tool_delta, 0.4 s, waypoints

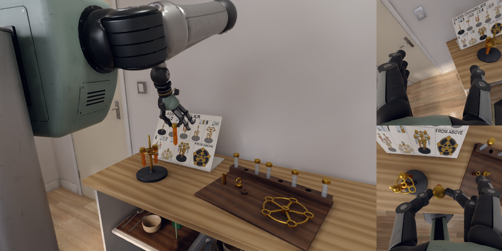R -71 256 970, 17 94 30, 91 -4 -40, 22, tips 0 -21 145, 23 78 145, 0 19 146, -23 77 146. L -614 128 1000, 49 38 79, 66 43 -62, 126, tips 0 76 145, 23 -74 147, 0 -74 147, -23 -74 147. Base. Camera 1345, -1 26 96, 100 3 0

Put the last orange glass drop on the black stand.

R477380529509501478485t500509496i500500500m500486495r500501499 L500500500 B500500500
